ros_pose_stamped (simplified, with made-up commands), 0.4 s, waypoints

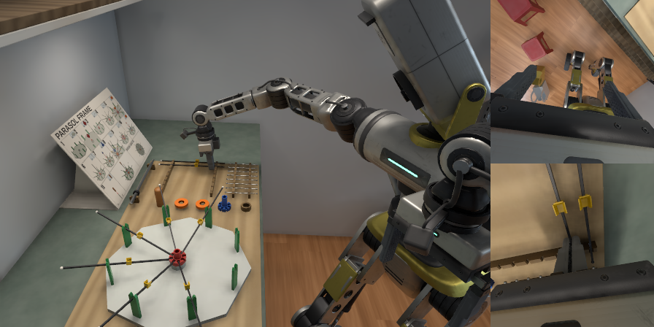R 280 -656 31, -13 6 -99, -45 -89 0, 2. L 282 199 322, 0 0 -100, 0 -100 0, 110. Base. Camera 650 372 701, -38 -77 -52, -90 43 3
right_pose: {position: {x: 0.2799, y: -0.6556, z: 0.0309}, orientation: {x: -0.970, y: 0.231, z: 0.070, w: 0.017}}
right_gripper: {position: 0.0023}
left_pose: {position: {x: 0.2821, y: 0.1986, z: 0.3217}, orientation: {x: 1.000, y: 0.001, z: 0.000, w: 0.000}}
left_gripper: {position: 0.1100}
base: {forward: 0.0000, left: 0.0000, turn_left: 0.000}

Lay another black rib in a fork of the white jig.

right_pose: {position: {x: 0.2810, y: -0.6549, z: 0.0738}, orientation: {x: -0.971, y: 0.230, z: 0.070, w: 0.017}}
right_gripper: {position: 0.0003}
